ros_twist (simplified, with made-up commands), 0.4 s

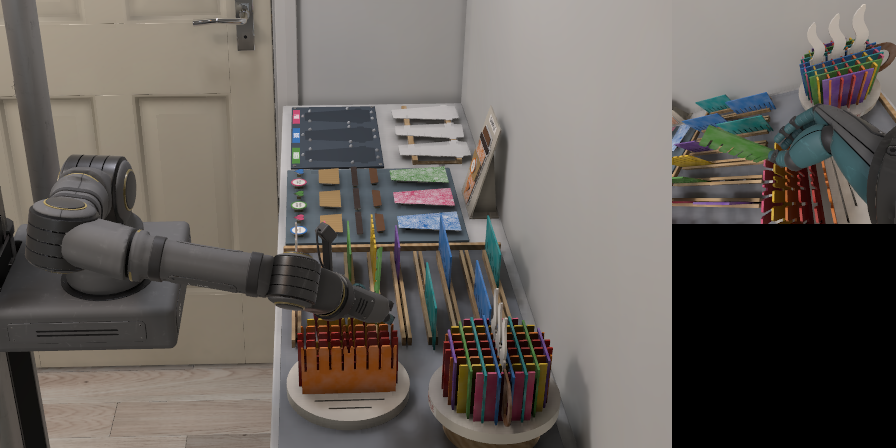R 473 -178 950, 3 85 -52, 90 -25 -36, 12, tips 13 27 105, 18 52 105, 3 52 105. Base. Camera 390 -1490 1811, 2 87 -49, 100 -3 0

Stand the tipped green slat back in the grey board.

twist: {linear: {x: 0.031, y: 0.057, z: 0.008}, angular: {x: -0.07, y: -0.43, z: 0.37}}
gripper: {position: 0.012}
thumb: {thumb_x: 0.000, thumb_y: 0.000, thumb_z: 0.000}
index: {index_x: 0.000, index_y: 0.000, index_z: 0.000}
middle: {middle_x: 0.000, middle_y: 0.000, middle_z: 0.000}
cmd_vel: {linear: {x: 0.000, y: 0.000}, angular: {z: 0.000}}
